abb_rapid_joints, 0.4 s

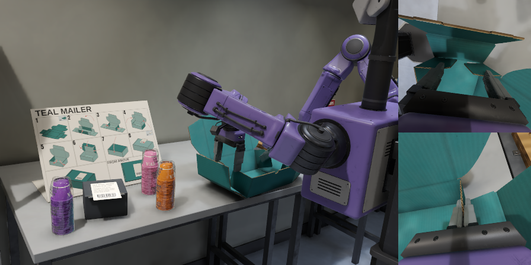R joints 142 7 23 130 -128 -46 -26, 508 -140 858, 72 -1 -70, 0 -100 0, 6. L joints 117 36 64 110 80 88 129, 463 112 901, 5 0 -100, 100 -3 5, 92. Torso joints 668. Base. Camera -429 1008 1347, 73 -63 -26, -64 -77 5
T_ROB_R: MoveAbsJ [142.5,7.3,23.3,129.6,-127.7,-45.8,-25.5], vmax, fine, tool0;
T_ROB_R: g_MoveTo 6.4;
T_ROB_L: MoveAbsJ [117.4,36.5,63.8,109.8,79.7,87.5,129.4], vmax, fine, tool0;
T_ROB_L: g_MoveTo 92.2;
Set_torso [668.2];
Set_base [0.0,0.0,0.0];

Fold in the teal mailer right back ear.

T_ROB_R: MoveAbsJ [141.9,6.8,23.1,128.6,-127.1,-44.3,-26.6], vmax, fine, tool0;
T_ROB_R: g_MoveTo 0.1;
T_ROB_L: MoveAbsJ [115.5,33.8,64.1,107.7,80.3,87.0,130.1], vmax, fine, tool0;
T_ROB_L: g_MoveTo 93.6;
Set_torso [666.8];
Set_base [0.1,0.0,0.0];
